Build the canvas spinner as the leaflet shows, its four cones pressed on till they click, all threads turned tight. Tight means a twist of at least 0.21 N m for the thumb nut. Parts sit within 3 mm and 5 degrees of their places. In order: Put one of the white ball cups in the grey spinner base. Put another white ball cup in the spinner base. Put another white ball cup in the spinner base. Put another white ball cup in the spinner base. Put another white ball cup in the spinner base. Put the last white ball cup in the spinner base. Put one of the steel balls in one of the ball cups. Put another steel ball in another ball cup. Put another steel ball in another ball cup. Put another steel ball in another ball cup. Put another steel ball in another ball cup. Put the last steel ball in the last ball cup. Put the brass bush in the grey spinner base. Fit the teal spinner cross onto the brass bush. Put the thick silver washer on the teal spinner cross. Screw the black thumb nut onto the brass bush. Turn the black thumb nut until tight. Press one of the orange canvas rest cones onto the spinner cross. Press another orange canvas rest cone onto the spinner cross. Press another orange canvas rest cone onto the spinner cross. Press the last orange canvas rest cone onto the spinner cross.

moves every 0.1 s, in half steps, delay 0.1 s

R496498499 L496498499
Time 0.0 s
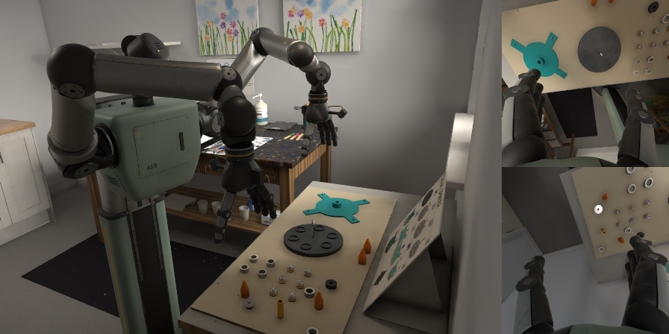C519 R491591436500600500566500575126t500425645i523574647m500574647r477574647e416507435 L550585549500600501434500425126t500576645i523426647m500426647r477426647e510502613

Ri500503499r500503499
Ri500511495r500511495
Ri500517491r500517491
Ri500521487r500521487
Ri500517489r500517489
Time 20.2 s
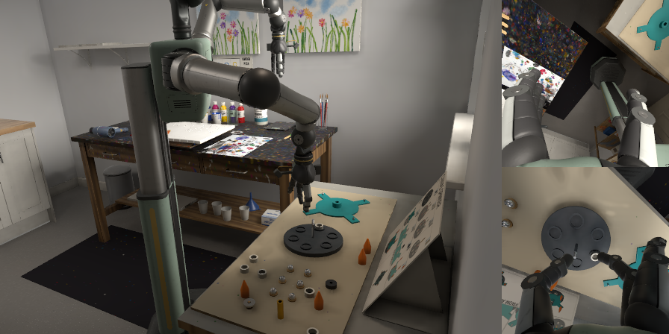C519 R535629538500600504485496599037t500472645i523595635m500526646r477601630e501525482 L531539706500600500502500400126t500576645i523426647m500426647r477426647e458458728

R414514448
R414524448
R417532449i500504496
R421538450i500504497
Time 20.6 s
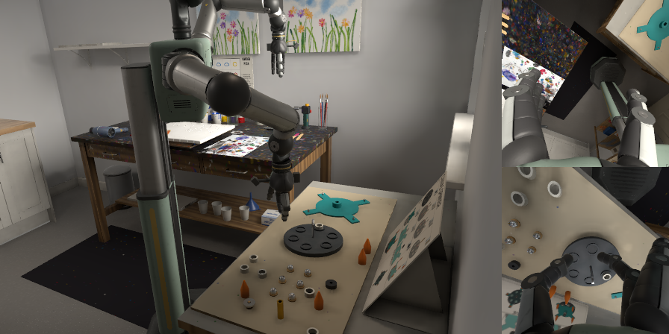C519 R517632526500600504485496599037t500472645i523599632m500526646r477601630e483526470 L531539706500600501502501400126t500576645i523426647m500426647r477426647e458458728

R423546452
R428554457
R441556465
R456556474
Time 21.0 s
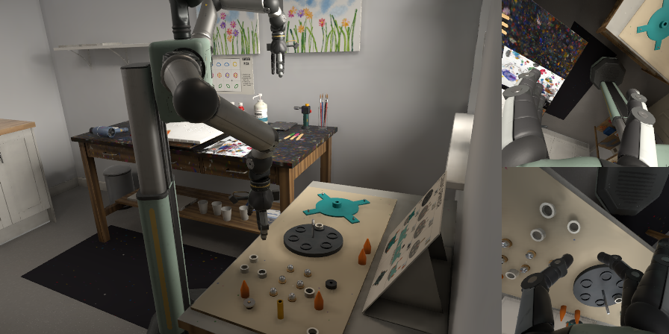C519 R500642515500600503485497599037t500472645i523602630m500526646r477601630e466527464 L531539706500600500502501400126t500576645i523426647m500426647r477426647e458458728

R472548485
R485536493
R494520499
hold
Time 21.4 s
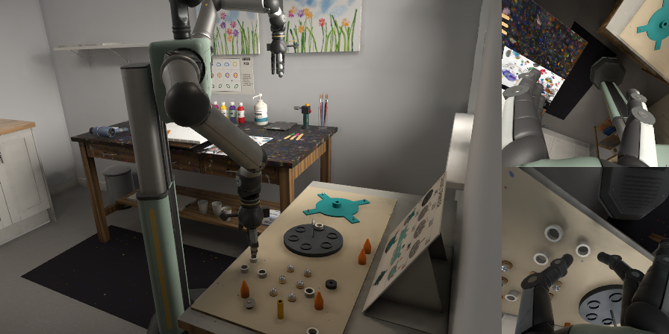C519 R494652510500600503485497599037t500472645i523603629m500526646r477601630e463529464 L531539706500600501502501400126t500576645i523426647m500426647r477426647e459458728

hold
hold
hold
R499500504
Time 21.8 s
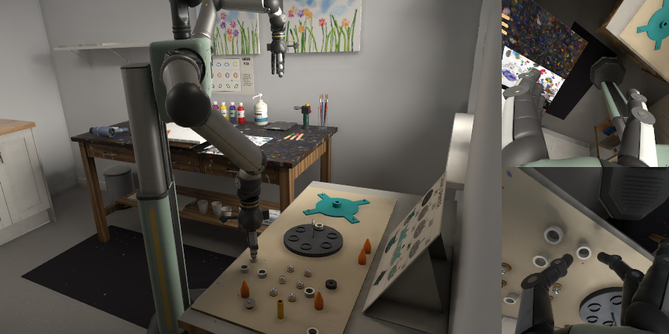C519 R493653510500600503485497599037t500472645i523603629m500526646r477601630e463529464 L531539706500600501502501400126t500576645i523426647m500426647r477426647e459458728

R501500504
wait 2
R497500504
hold
R497502504
R498516502
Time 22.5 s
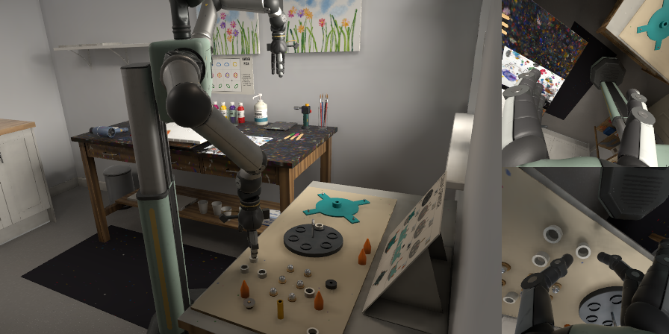C519 R494653510500600503485497599037t500472645i523603629m500526646r477601630e463529464 L531539706500600501502501400126t500576645i523426647m500426647r477426647e459458728

R500528502
R500528502
R500522502t500501500m500499500
R500514502t500504500m500496500
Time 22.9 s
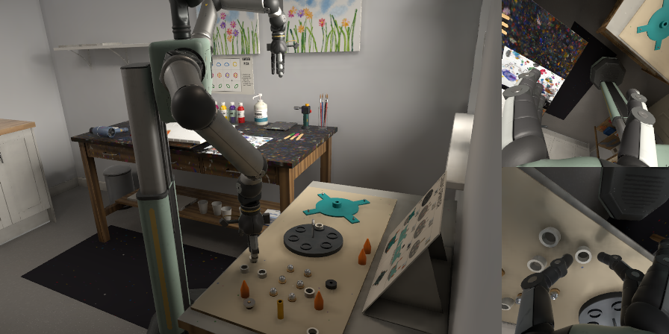C519 R494658510500600503485497599037t500472645i523603629m500526646r477601630e466531465 L531539706500600501502501400126t500576645i523426647m500426647r477426647e459458728

R497506504
Rt500504500m500496500
Rt500504500m500496500
Rt500504500m500496500
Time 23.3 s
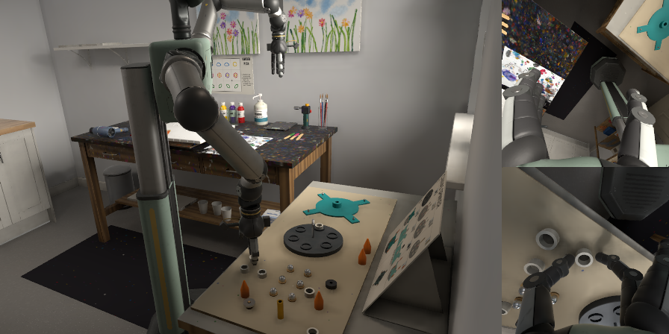C519 R494659510500600503485497599030t500475645i523603629m500523646r477601630e467532465 L531539706500600501502501400126t500576645i523426647m500426647r477426647e458458728

Rt500504500m500496500
Rt500502500r500501499
Rt500505498i500496504m500491497r500499501
R499498504t500509497i500494505m500485495r500495504
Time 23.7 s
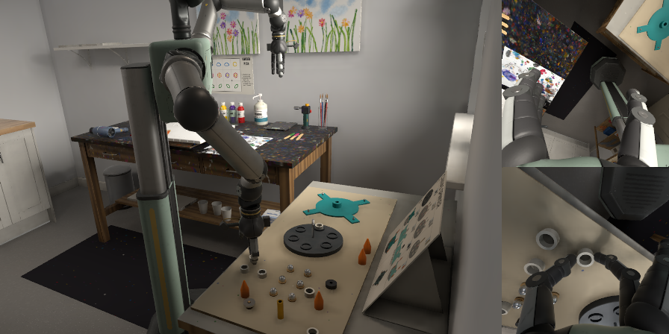C519 R494659510500600503485497599025t500478645i523603629m500520646r477601631e467532465 L531539706500600501502501400126t500576645i523426647m500426647r477426647e459458728

R505482509500502500500i500494505r500493506
R515466519t500510497i500494505m500485495r500493506
R534460538500504500500i500494505r500494505
R555460556500506500500i500493505r500494504
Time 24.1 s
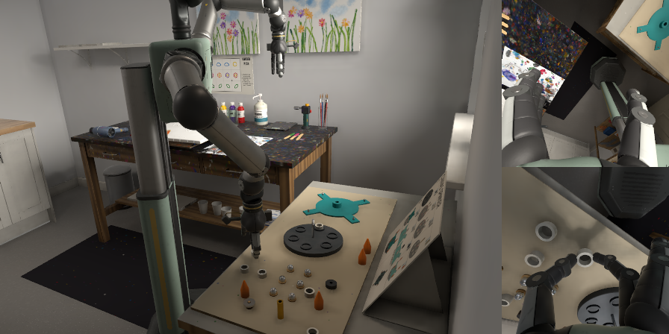C519 R497654513500600504487496599022t500479644i523596635m500518646r477594636e466531465 L531539706500600501502501400126t500576645i523426647m500426647r477426647e459458728

R568468567500506502500i500494504
R573478571500506502500e580508532
R573486571500506500500t500510497i500495503r500496502e580508540
R573492573500506500500i500495503r500495503e579510546
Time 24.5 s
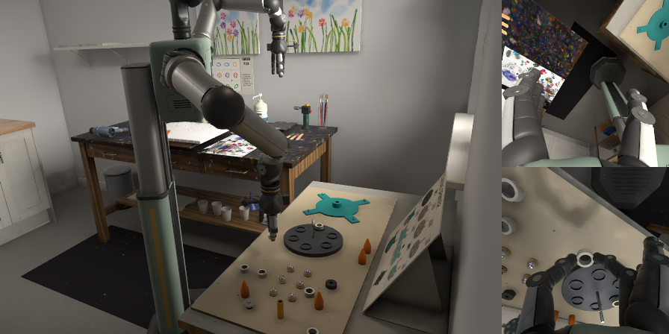C519 R512648527500600504491496600022t500479644i523589640m500518646r477589640e482533471 L532539706499600501502501400126t500576645i523426647m500426647r477426647e459458728

R573498573498506500500
R571504571498506500500i500496502r500495503
R564510566500506500500
R553516556500506500500
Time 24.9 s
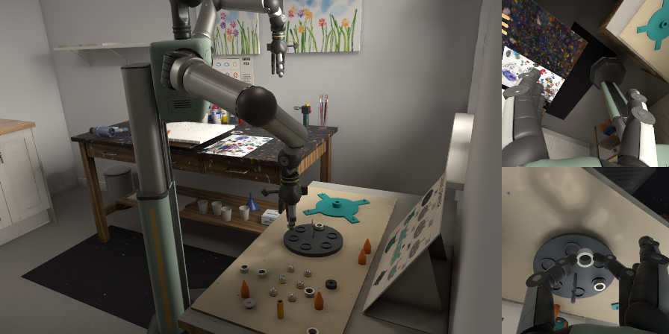C519 R528648542500600504496496600022t500479644i523584643m500519646r477584643e501536484 L531539706500600501502501400126t500576645i523426647m500426647r477426647e458458728

R536522537i500497501r500499500
R519524521500502498500
R506514511
Ri500497501r500498501
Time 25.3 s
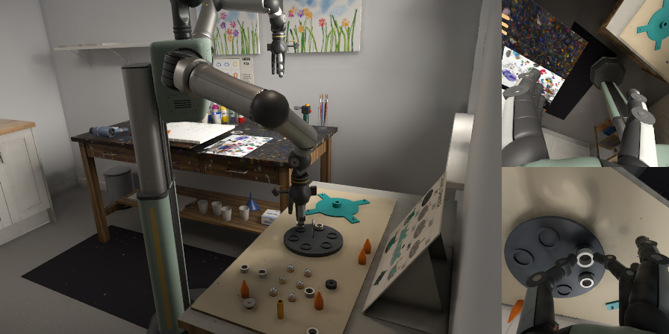C519 R535652549500600504499496600022t500479644i523580644m500519646r477581644e509540493 L531539706500600501502501400126t500576645i523426647m500426647r477426647e458458728

R500500502
hold
hold
R498506500
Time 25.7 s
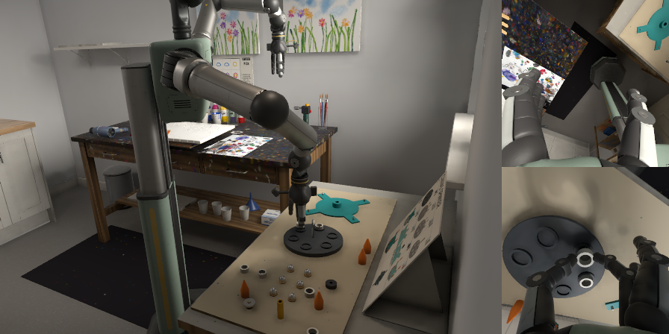C519 R536652550500600504499496600022t500479644i523578645m500519646r477580645e509540493 L531539706500600501502501400126t500576645i523426647m500426647r477426647e458458728

R498512498
R498512500
R498508502t500507498m500489496r500499500
R498506502t500503499m500496499
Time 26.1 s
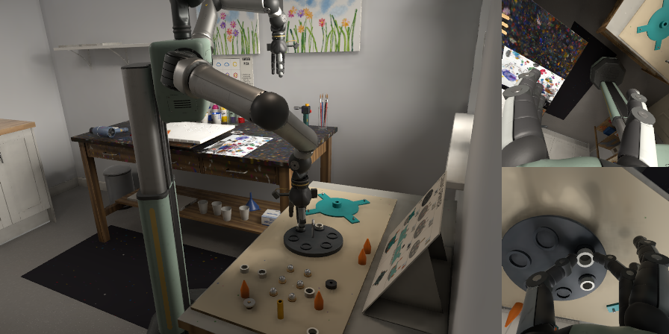C519 R536654549500600504499496600022t500479644i523578645m500519646r477579645e509541493 L531539706500600501502501400126t500576645i523426647m500426647r477426647e458458728

R497504504t500499500m500501500r500501500
R497502504r500501500
Rt500499500
Rt500499500m500501500
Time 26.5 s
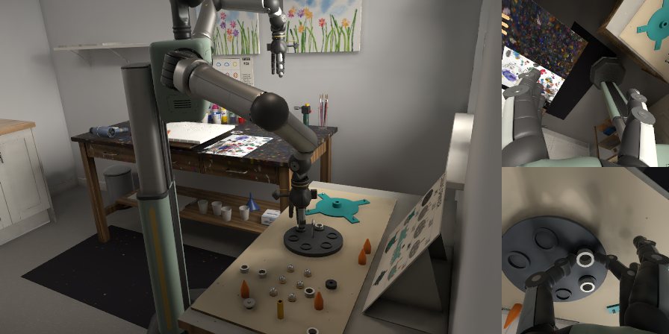C519 R536655549500600504498496600025t500477645i523578645m500520646r477580645e509542493 L531539706500600501502501400126t500576645i523426647m500426647r477426647e458458728

Rt500497500m500503500
Rt500495500m500504500
Rt500496500
Ri500512494m500503500r500511494
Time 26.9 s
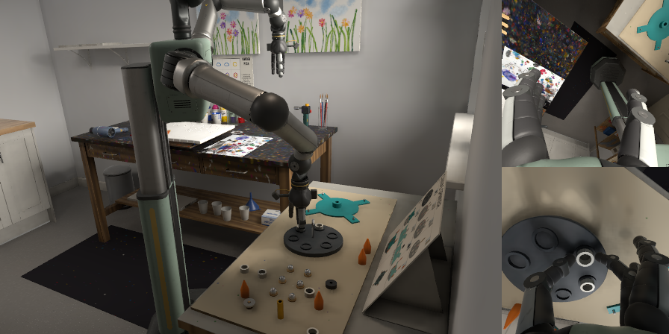C519 R536655549500600504498496600031t500474645i523578645m500523646r477580645e509542493 L531539706500600501502501400126t500576645i523426647m500426647r477426647e458458728

R498498502i500514492r500517490
R494480497t500498500i500514492m500502500r500516489
R488460488i500513491m500502500r500512491
R474454463i500510493r500508493e462460449
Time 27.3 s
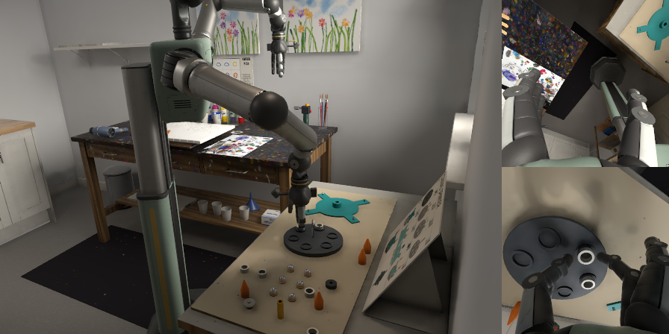C519 R535652548500600504499496600036t500472645i523592637m500526647r477595635e508541492 L531539706499600501502501400126t500576645i523426647m500426647r477426647e458458728

R458456438i500509493r500506495e439460433
R449468422e420468425
R444482415
R442492411
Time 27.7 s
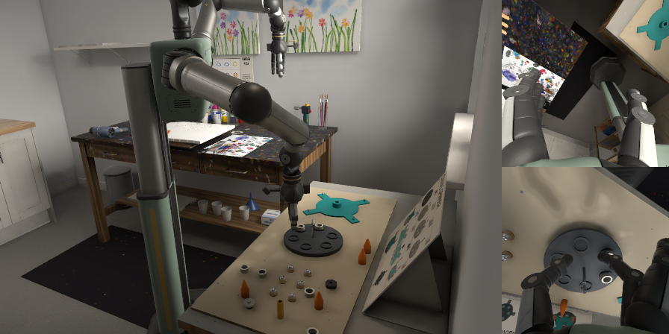C519 R526644533501600504498496600038t500471645i523602630m500527647r477602629e497533480 L531539706500600500502501400126t500576645i523426647m500426647r477426647e458458728

R444500413
R442506413500500502500
R442510413
R444514413
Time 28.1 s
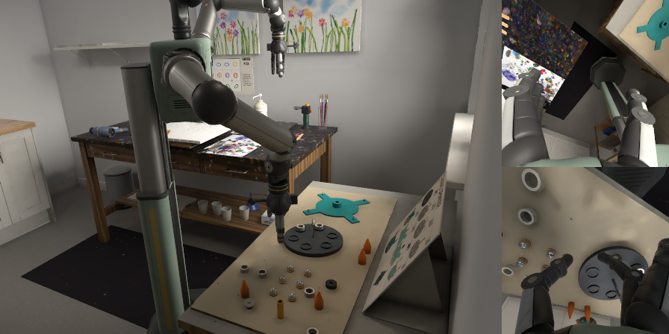C519 R514644513500600504498496600038t500471645i523602629m500527647r477603629e477529468 L531539706500600501502501400126t500576645i523426647m500426647r477426647e458458728

R444520415
R450524424
R460528438
R473530459
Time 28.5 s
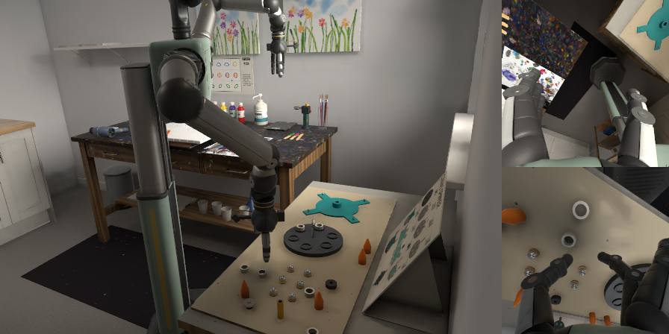C519 R503648495500600504498496600038t500471645i523602629m500527647r477603629e459526463 L531539706500600501502501400126t500576645i523426647m500426647r477426647e458458728

R482528477
R492516490
hold
hold
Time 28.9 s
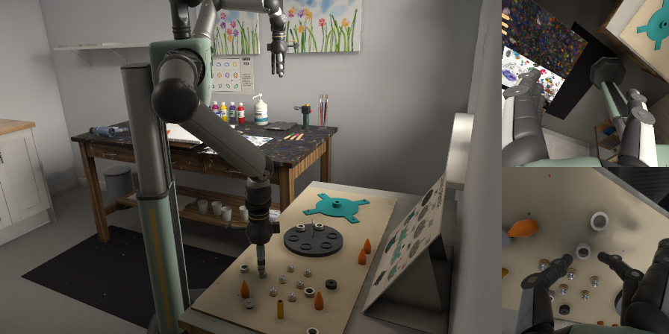C519 R500653490500600504498496600038t500471645i523602629m500527647r477603629e456526463 L531539706499600501502501400126t500576645i523426647m500426647r477426647e459458728

hold
R500514502
R500528500
R500530500
R500522502t500501500m500498500
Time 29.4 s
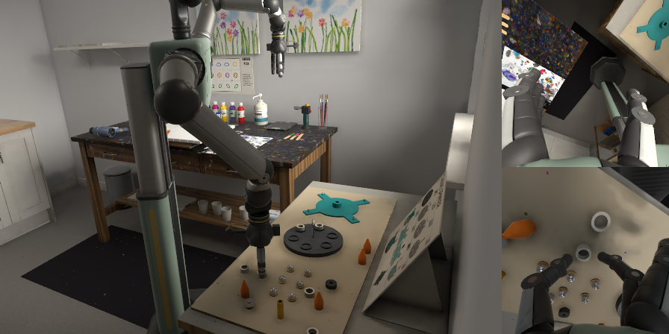C519 R500656490500600504498496600038t500471645i523602629m500527647r477603629e458527463 L531539706500600501502501400126t500576645i523426647m500426647r477426647e459458728

R497512504t500504500m500495500
R497506504
Rt500504500m500495500
Rt500504500m500495500
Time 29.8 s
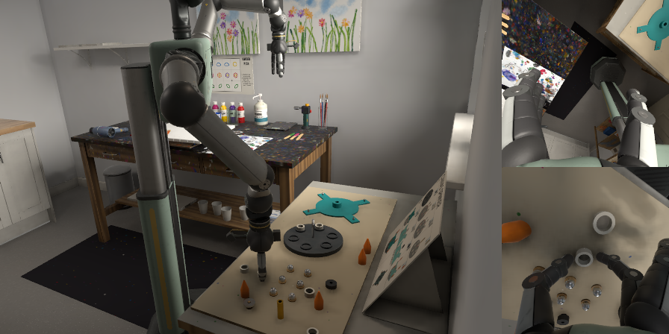C519 R500659490500600504498496600032t500474645i523602629m500523647r477603629e460528463 L531539706500600501502501400126t500576645i523426647m500426647r477426647e458458728

R497500504t500504500
Rt500504500m500497500
Rt500501500m500497499
Rt500504499i500497503m500491497r500497502
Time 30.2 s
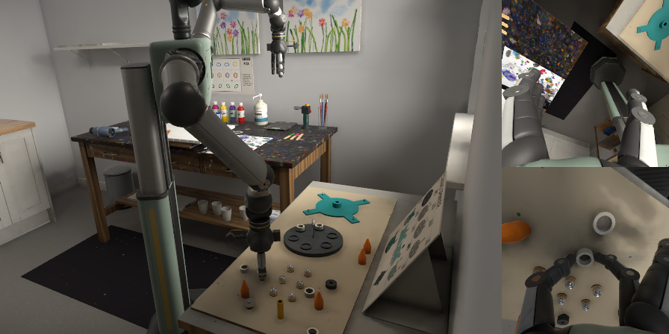C519 R500659490500600504498496600025t500477645i523602629m500520647r477603629e460528463 L531539706500600501502501400126t500576645i523426647m500426647r477426647e459458728

R499496504t500506498i500494505m500488496r500494505
R503478507t500507498r500494505
R512454512t500509497i500494505m500488496r500494505
R532438528500504500500i500494505r500494505
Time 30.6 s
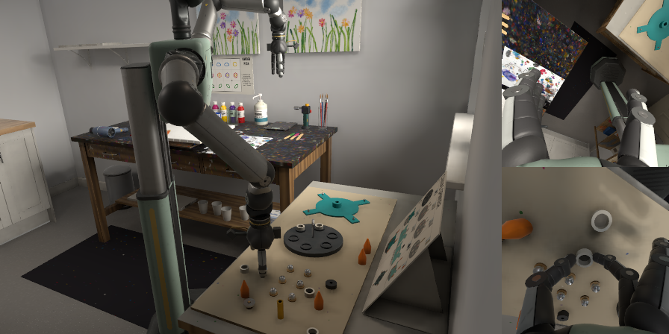C519 R501656490500600504498496600023t500477645i523597634m500518646r477597634e459528463 L531539706500600501502501400126t500576645i523426647m500426647r477426647e458458728

R553432544i500493505m500488496r500493505
R567440556500504500500t500510497m500486495r500493504
R577450562500506500500m500484495r500494504e567496514
R582462565500506502500i500496503r500494504e583500523
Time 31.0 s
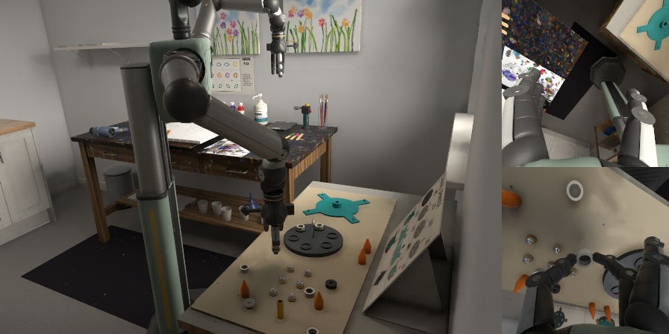C519 R513642500501600504502496600022t500478644i523590639m500518646r477589640e462526464 L531539706500600501502501400126t500576645i523426647m500426647r477426647e459458728

R584470565t500510497i500495503r500493504e583504526
R581480569500504500500i500496502m500485494r500496502e585508535
R585486570500506500500i500499500
R587496572500506500500i500499501r500498501
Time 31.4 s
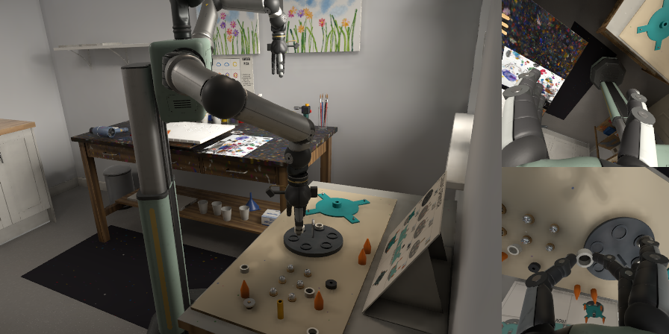C519 R532636514500600504505496600022t500478645i523585642m500518646r477583643e482526470 L532539706499600501502501400126t500576645i523426647m500426647r477426647e459458728

R587506570498504500500i500496502r500497501
R582520567498504500500i500497502
R578534564500506498500i500501499r500498501
R564550552i500500499r500497501e553530558
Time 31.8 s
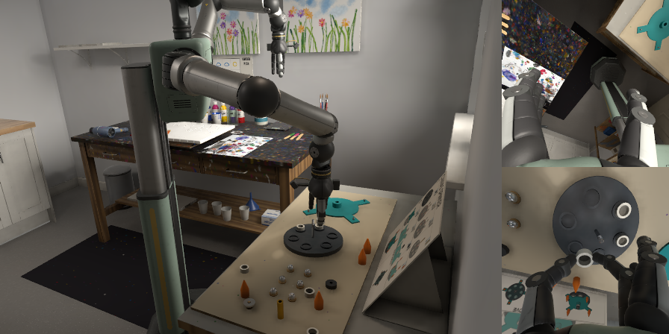C519 R551639529500600504509496600022t500478645i523583644m500518646r477580644e502530483 L531539706500600501502501400126t500576645i523426647m500426647r477426647e458458728

R546560538500504498500e540532552
R525556523i500497501
R507542509i500495502
R498524502
